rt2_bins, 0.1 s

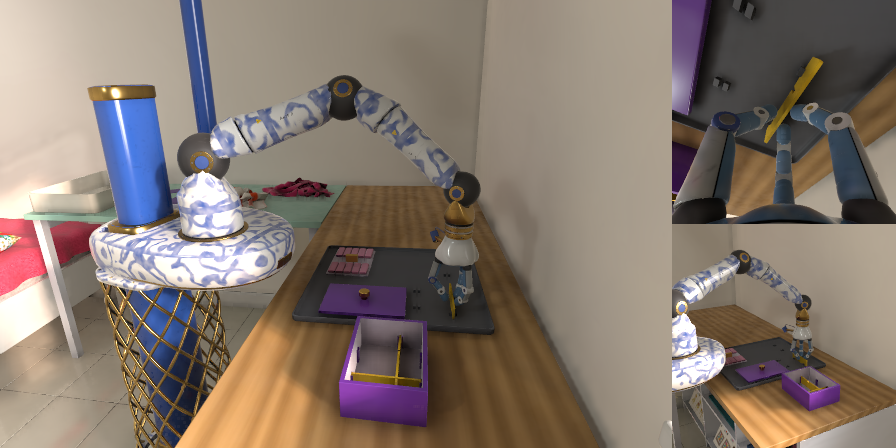R 589 174 39, -1 1 -100, 96 27 -1, 19, tips 0 -18 147, 15 9 146, -15 8 147. Base. Camera 727 -693 509, -42 85 -32, 90 44 -4

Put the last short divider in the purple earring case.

0 128 128 128 128 128 128 222 128 128 128 128 128 128 128 128 128 128 128 128
